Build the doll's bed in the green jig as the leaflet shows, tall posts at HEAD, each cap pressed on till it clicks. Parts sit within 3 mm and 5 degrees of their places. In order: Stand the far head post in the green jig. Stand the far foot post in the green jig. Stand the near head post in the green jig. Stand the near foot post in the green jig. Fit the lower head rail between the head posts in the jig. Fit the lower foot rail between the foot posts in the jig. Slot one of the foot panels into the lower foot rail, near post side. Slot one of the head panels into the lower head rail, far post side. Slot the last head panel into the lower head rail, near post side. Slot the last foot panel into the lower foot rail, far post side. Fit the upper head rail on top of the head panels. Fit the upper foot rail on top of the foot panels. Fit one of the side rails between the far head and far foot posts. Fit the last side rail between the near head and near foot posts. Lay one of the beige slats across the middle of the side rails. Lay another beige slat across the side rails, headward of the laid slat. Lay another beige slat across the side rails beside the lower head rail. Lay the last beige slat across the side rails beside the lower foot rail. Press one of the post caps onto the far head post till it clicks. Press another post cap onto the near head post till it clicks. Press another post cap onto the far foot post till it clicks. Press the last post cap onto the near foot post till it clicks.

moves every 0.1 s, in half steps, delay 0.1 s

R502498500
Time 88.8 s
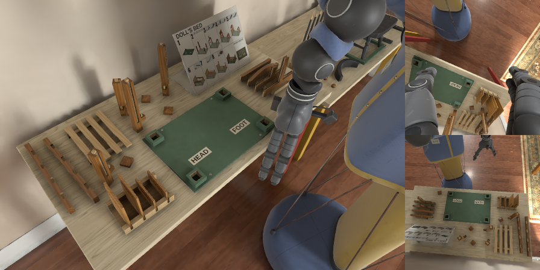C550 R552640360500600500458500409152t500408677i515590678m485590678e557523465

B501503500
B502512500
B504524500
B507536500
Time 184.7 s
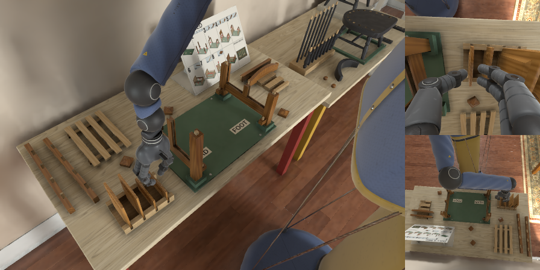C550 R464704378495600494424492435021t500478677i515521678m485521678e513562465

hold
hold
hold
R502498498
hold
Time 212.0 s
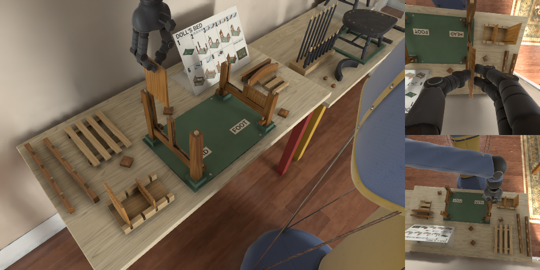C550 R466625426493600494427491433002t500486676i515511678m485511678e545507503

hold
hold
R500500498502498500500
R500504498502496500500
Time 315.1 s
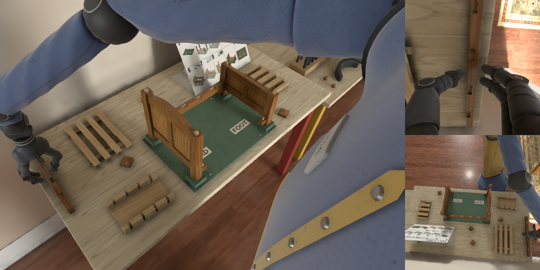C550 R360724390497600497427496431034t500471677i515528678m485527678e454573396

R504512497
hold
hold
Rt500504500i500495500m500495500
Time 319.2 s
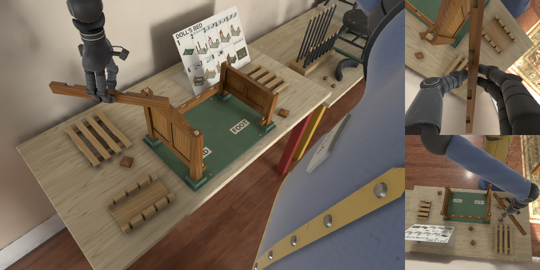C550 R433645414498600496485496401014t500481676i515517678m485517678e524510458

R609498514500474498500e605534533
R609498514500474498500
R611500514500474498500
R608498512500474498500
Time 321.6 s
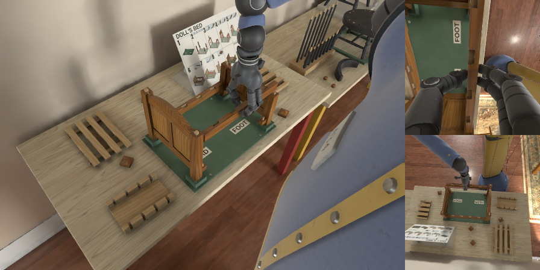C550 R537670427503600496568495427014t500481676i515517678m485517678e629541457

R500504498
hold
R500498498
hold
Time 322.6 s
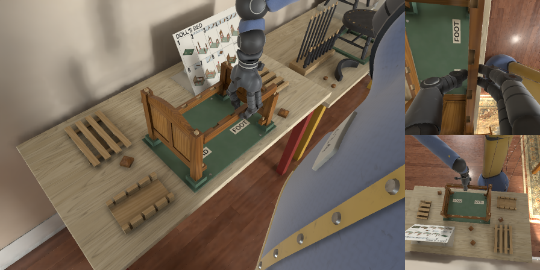C550 R537673427503600496568496427014t500481676i515517678m485517678e628541457

R490516489
R495520495
R499530496
R501542496
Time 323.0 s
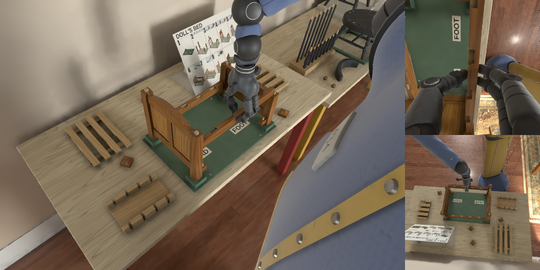C550 R535677425503600496569495427014t500481676i515517678m485517678e623540459

R502556498
R502566500e473512508
R502570498e467516510
R504574497
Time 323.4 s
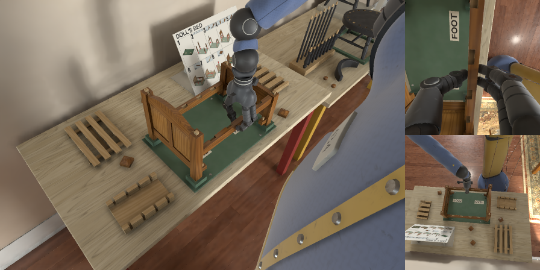C550 R535689425503600496569495427014t500481676i515517678m485517678e615541462

R502556500500500502500
R502534498e492514501
R501516496e502514498
R501506496e506510497
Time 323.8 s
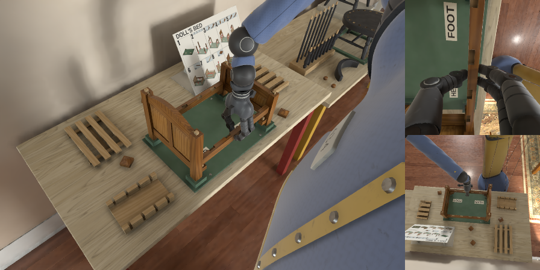C550 R535702425503600496569495427014t500481676i515517678m485517678e608544464

R500498498
hold
hold
hold
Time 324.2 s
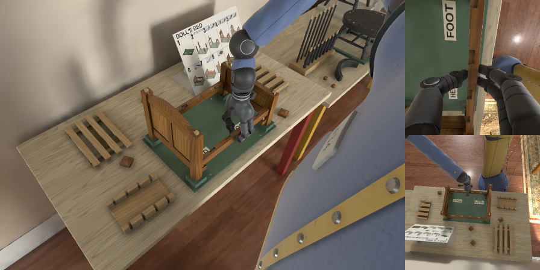C550 R536703425503600496569495427014t500481676i515517678m485517678e608545464

hold
R500498498498500500500
R500500498498500498500
Re504506499
R499498496
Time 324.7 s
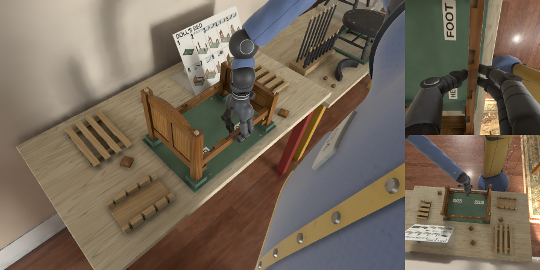C550 R535704425503600495569494427014t500481676i515517678m485517678e608545464

R503498496500502500500
hold
R502496498
hold
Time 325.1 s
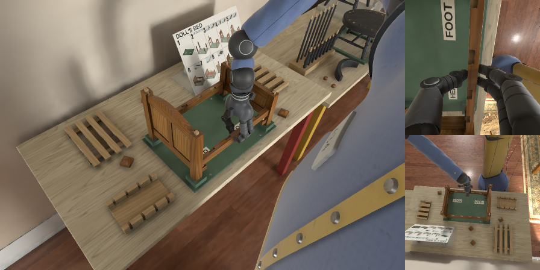C550 R535704425503600495568494427014t500481676i515517678m485517678e608546464

R500496498
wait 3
R501500496
R501504496
R502506498
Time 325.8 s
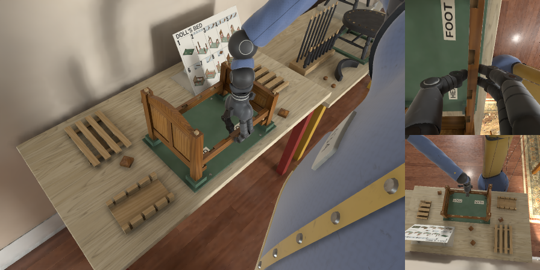C550 R535704425503600495568494427014t500481676i515517678m485517678e608546464

R500506498
R500506498
R500506498
R502506498
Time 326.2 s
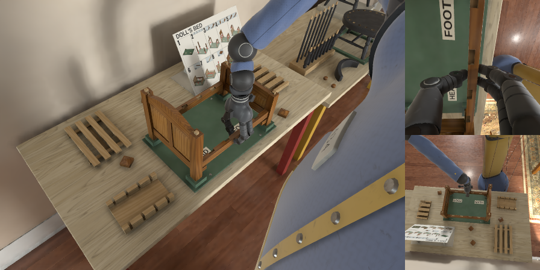C550 R535707425503600495568494427014t500481676i515517678m485517678e606547464

R502506498
R502506498
R499506496
R502496498
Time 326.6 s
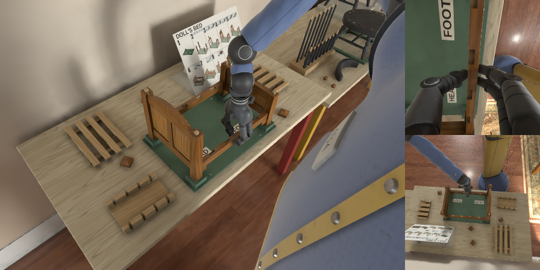C550 R535709425503600495568494427014t500481676i515517678m485517678e605548464

R502494498
hold
hold
hold
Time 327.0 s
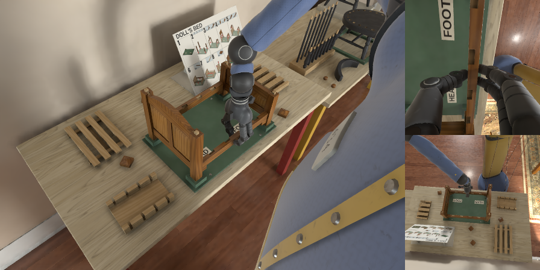C550 R536709425503600495568494427014t500481676i515517678m485517678e605548464

hold
R499496496t500519492i500484493m500485494
Rt500508497i500493498m500494498
Rt500499500i500501500m500501500
Rt500498500i500502500m500502500
Rt500498500i500503500m500503500
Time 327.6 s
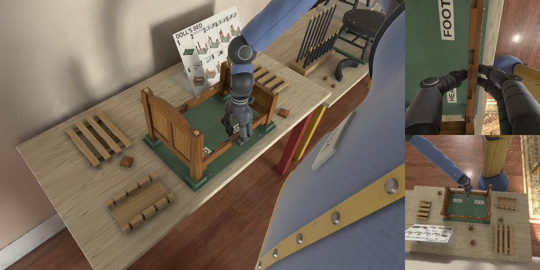C550 R535709425503600495568494427017t500479676i515518679m485519679e605548464

Rt500497500i500504500m500504500
Rt500495500i500506500m500506500
Rt500497500
Rm500502500
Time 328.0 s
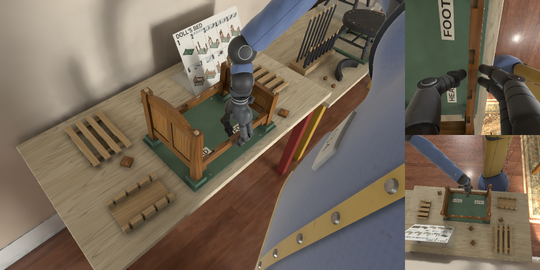C550 R535708425503600495568494427026t500474676i515523678m485524679e605548464

hold
R502494498
R502478498
R500454498t500498500i500502499m500502499
R494430503500508500500t500495500i500504499m500505499
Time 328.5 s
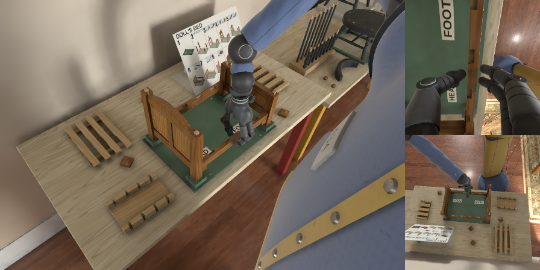C550 R535707425503600495568494427029t500474676i515525679m485525679e607547464

R487416510500520500500i500504500
R469418528500526498500m500503500
R446430548500528498500
R430452566500528498500
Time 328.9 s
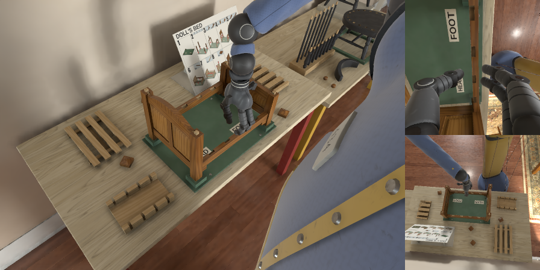C550 R532691428502600494559494419037t500469676i515529678m485529678e615543462

R421470573500526500500
R419486575500522500500e440500516
R421496573502520500500e432498517
R421504571502518500500
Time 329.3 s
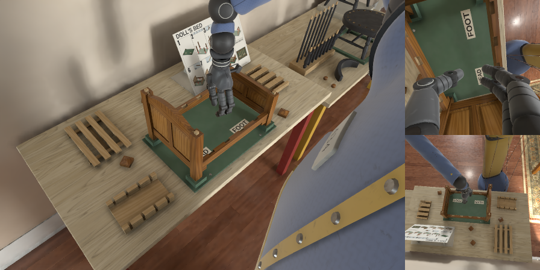C550 R515684444501600493542493410038t500469676i515529678m485529678e606542465

R418508569502518500500
R414512564502518500500
R411514556502520502500e411508512
R403514547502524502500e406512506
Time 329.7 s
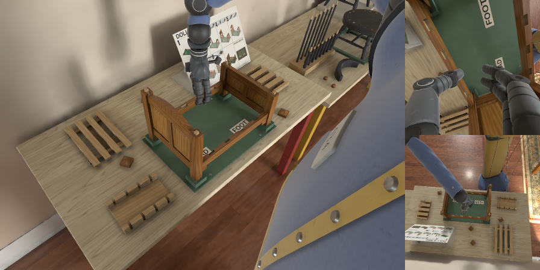C550 R497687459501600493529493405038t500469676i515529678m485529678e589544468

R400514537502526500500e402520503
R398518524502528500500e397522499
R395522512504530501500e399528495
R393520502504532501500e400530489
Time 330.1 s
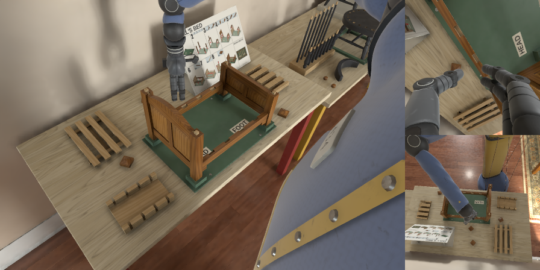C550 R475691468500600493510493401038t500469676i515529678m485529678e567547468

R394520490502534500500e399532485
R396522479502534500500e401536481
R396522473502534502500e404538476
R399522467502534502500e406538472
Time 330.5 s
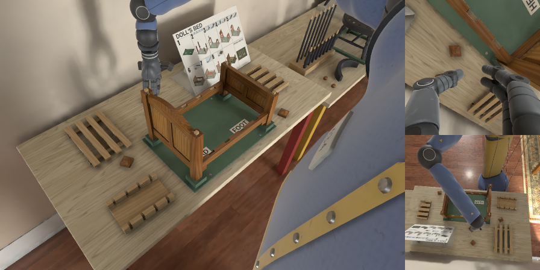C550 R451697467499600494485494401038t500469676i515529678m485529678e545553465

R400522461502536502500e405540468
R400522461502536500500
R400524461502534500500
R404528462502536502500
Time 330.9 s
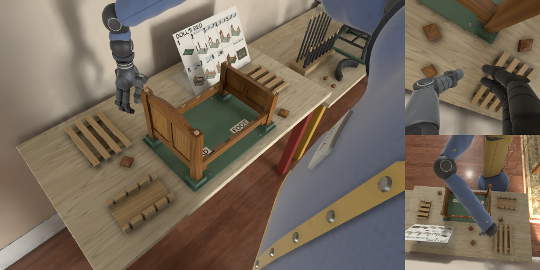C550 R429702459498600495459495409038t500469676i515529678m485529678e525561458

R415534465502536502500
R436536474502532502500
R457536481500528502500
R479528491500522502500
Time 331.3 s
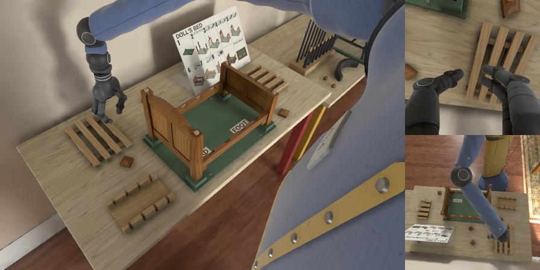C550 R410710452497600496437495423038t500469676i515529678m485529678e508570449

R491522493502514502500
R496512497502508500500
R499504496
R502500498
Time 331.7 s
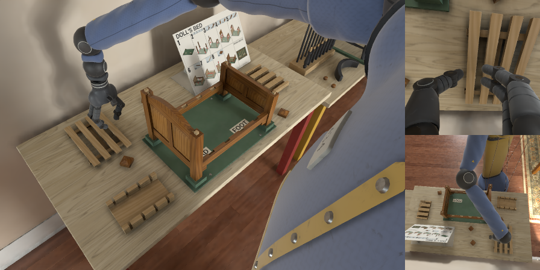C550 R406716451497600497428495431038t500469676i515529678m485529678e504575445

R504500497500500502500
hold
hold
hold
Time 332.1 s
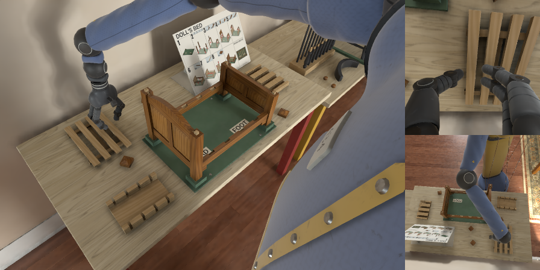C550 R406717451496600497428495431038t500469676i515529678m485529678e505576445

hold
hold
R506514501
R511532505502502498500e482522482
R509536505e479522481
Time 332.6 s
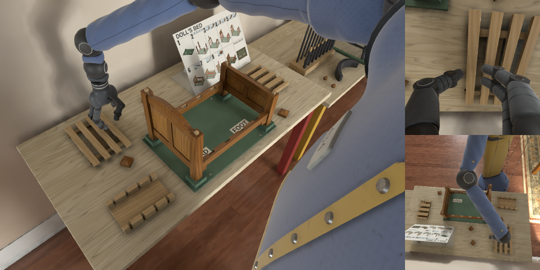C550 R407718451496600497428495431038t500469676i515529678m485529678e505576445

R502526502t500502500i500498500m500498500
R502516498t500505499i500496499m500497500
R501506496t500503500i500497500
R502504498t500504499i500497499m500498499
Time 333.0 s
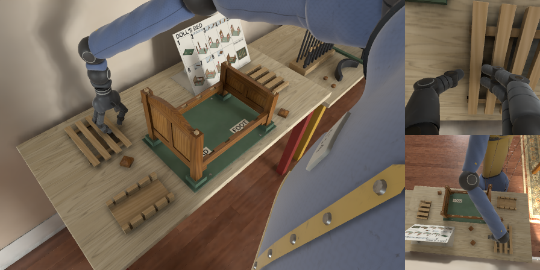C550 R408725452497600497427496432036t500470676i515529678m485529678e502580442

R502506498t500505499i500495499m500496499
R502506498t500502500i500498500m500498500
R502502498t500508498i500494499m500494499
R502500498t500497501i500502501m500501501
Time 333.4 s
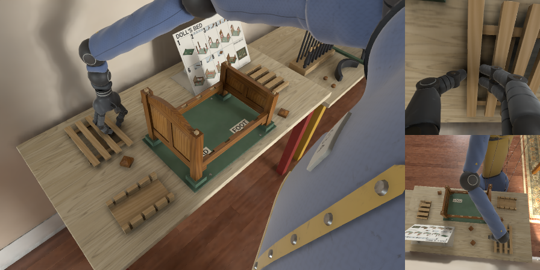C550 R408727452497600497427496432026t500476675i515524677m485525677e502581442

Rt500497501i500502501
Rt500505499i500496499m500496499
Rt500516494i500488496m500489496
Rt500522491i500483494m500484494
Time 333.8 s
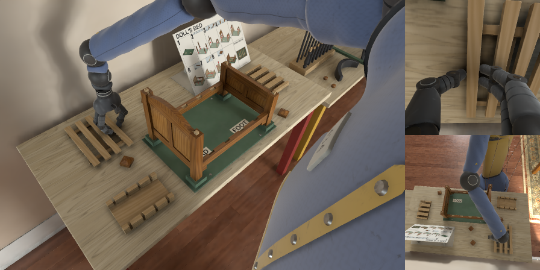C550 R408727452497600497427496432025t500476676i515523678m485524677e502581442

R501492496m500485495
R501478496i500484494m500484495
R502460498
R502434498
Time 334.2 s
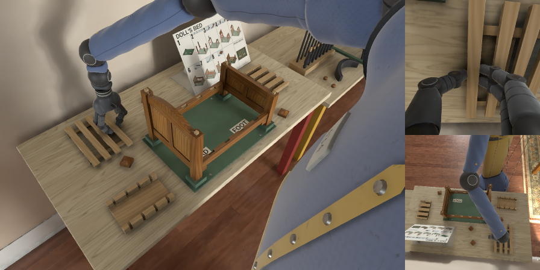C550 R408726452497600497427496432020t500479675i515522677m485522677e502580442

R501412496
R500394498e515444524
R501388496e511442523
R502384498e511444521
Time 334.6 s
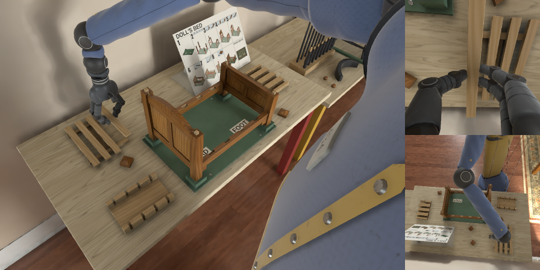C550 R408709452497600498427496432020t500479675i515521677m485522677e508570448

R502386498e515444518
R504384499
R510384501
R518386502498500498500
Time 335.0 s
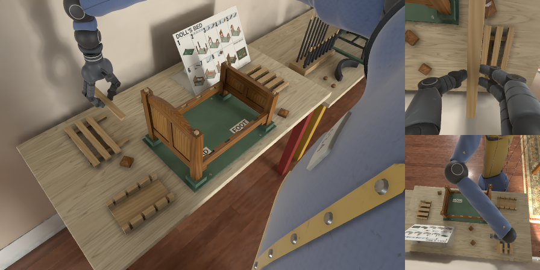C550 R408685452496600498427496432020t500479675i515521677m485522677e513557454

R527390507e529446518
R542396513e535428520
R557406519e547428522
R576428526e564436524
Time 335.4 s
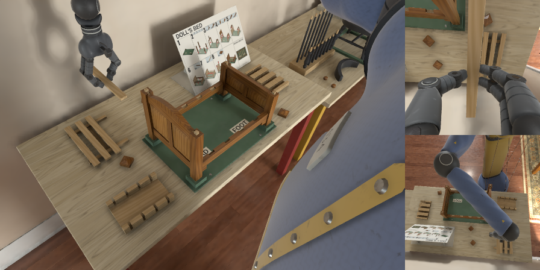C550 R414662455496600497427496432020t500479675i515521677m485522677e522544460

R591454530e576456524
R599482535e586484523
R603506535e587502521
R607520528
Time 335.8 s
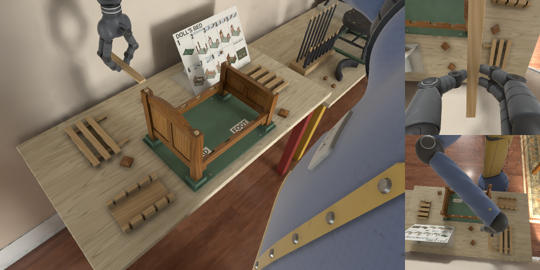C550 R430651461496600497427496432020t500479675i515521677m485522677e540533465

R606522522
R605528512
R603530505
R605534498
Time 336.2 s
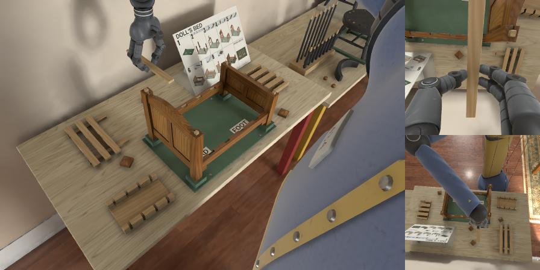C550 R455657468497600497427496432020t500479675i515521677m485522677e561536469

R606536492
R603540486
R600540481
R600544475
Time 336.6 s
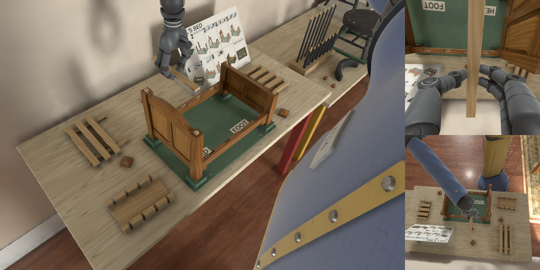C550 R478666467497600497427496432020t500479675i515521677m485522677e582539469

R597544471
R595546469
R593550470
R589556470
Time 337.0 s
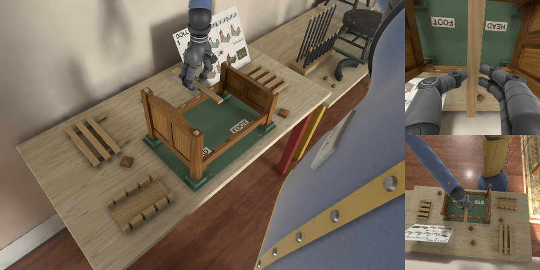C550 R500676462497600497427496432020t500479675i515521677m485522677e599542466

R579562473
R564564477
R544558484
R529550490
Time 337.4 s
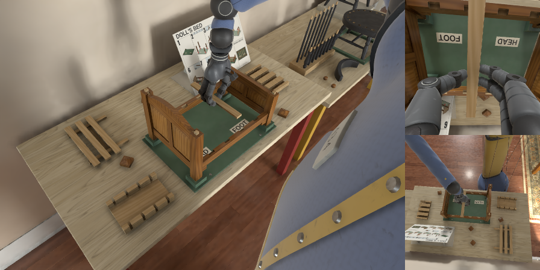C550 R517690457497600497427496432020t500479675i515521677m485522677e609543464

R517540494
R507528495e484504504
R504518497
R500508498
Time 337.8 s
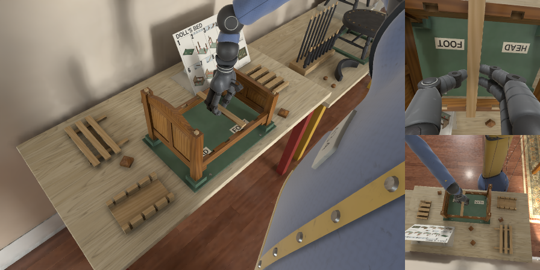C550 R521699456498600497427496432020t500479675i515521677m485522677e608545464

R501504496
hold
hold
hold
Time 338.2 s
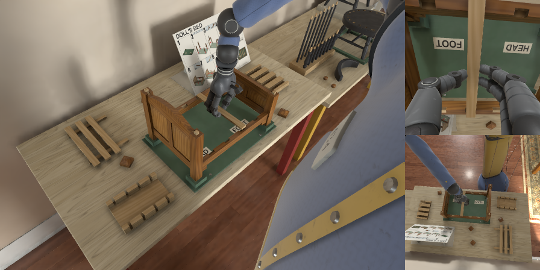C550 R521702456497600497427496432020t500479675i515521677m485522677e607545464

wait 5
R502498498
R500498498
R500498498
hold
hold
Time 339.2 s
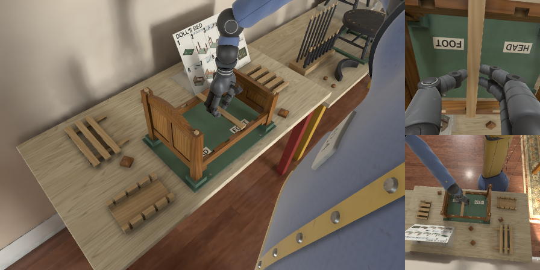C550 R521702456497600497427496432020t500479675i515521677m485522677e607545464

hold
R502498498
R502500498500502502500
hold
R502498498
hold
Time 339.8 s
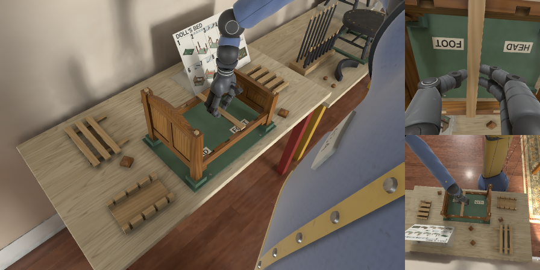C550 R521703456496600497426495433020t500479675i515521677m485522677e607545464

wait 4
R502498498
R500502498
R500506498
R500506498
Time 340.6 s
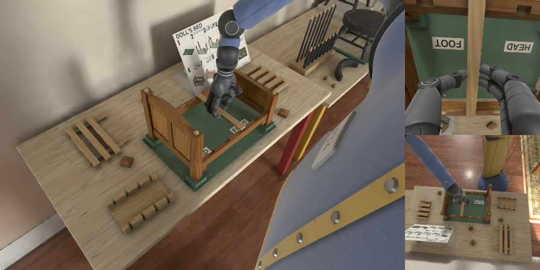C550 R521703456496600497426495433020t500479675i515521677m485522677e607546464

R502504498
R502504498
R502506498
R502506498
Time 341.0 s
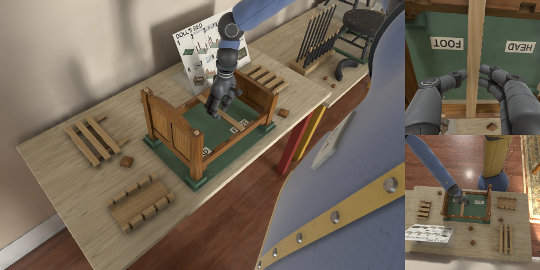C550 R521706456496600497426495433020t500479675i515521677m485522677e606546464

R502504498
R502496498
R502494498
hold
